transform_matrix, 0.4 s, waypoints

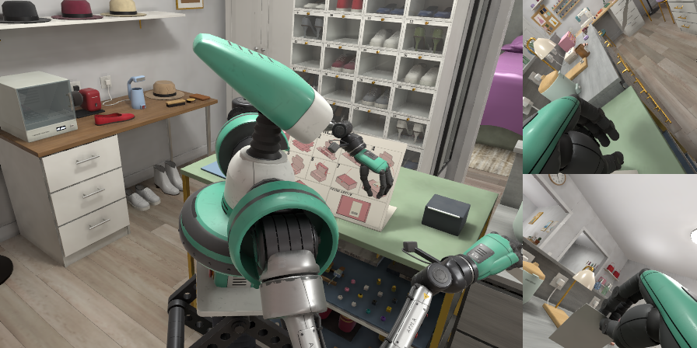R 537 -184 1069, 83 17 -53, 52 10 85, 0, tips 14 43 124, 23 53 125, 5 53 125, -10 43 56, -22 42 50. L 431 237 1007, 13 -12 -98, -69 70 -18, 14, tips 15 -33 125, 21 -61 125, 4 -61 125, -12 -62 121, -28 -64 109. Base. Camera -99 -777 1594, 15 89 -44, 99 -16 3
right matrix: -0.198 0.524 0.828 0.537 0.980 0.104 0.169 -0.184 0.002 0.845 -0.534 1.069; gripper: 0.000; thumb: 0.014 0.043 0.124; index: 0.023 0.053 0.125; middle: 0.005 0.053 0.125; ring: -0.010 0.043 0.056; little: -0.022 0.042 0.050
left matrix: -0.712 -0.689 0.135 0.431 -0.702 0.703 -0.118 0.237 -0.013 -0.179 -0.984 1.007; gripper: 0.014; thumb: 0.015 -0.033 0.125; index: 0.021 -0.061 0.125; middle: 0.004 -0.061 0.125; ring: -0.012 -0.062 0.121; little: -0.028 -0.064 0.109
base: 0.000 0.000 0.000

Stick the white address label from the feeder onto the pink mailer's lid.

right matrix: -0.194 0.525 0.829 0.538 0.981 0.104 0.164 -0.183 0.000 0.845 -0.535 1.069; thumb: 0.017 0.061 0.116; index: 0.021 0.043 0.121; middle: 0.006 0.043 0.120; ring: -0.011 0.042 0.056; little: -0.022 0.042 0.051
left matrix: -0.712 -0.689 0.136 0.431 -0.702 0.703 -0.115 0.237 -0.017 -0.177 -0.984 1.007; thumb: 0.015 -0.032 0.124; middle: 0.004 -0.061 0.126
base: -0.003 0.006 -0.038
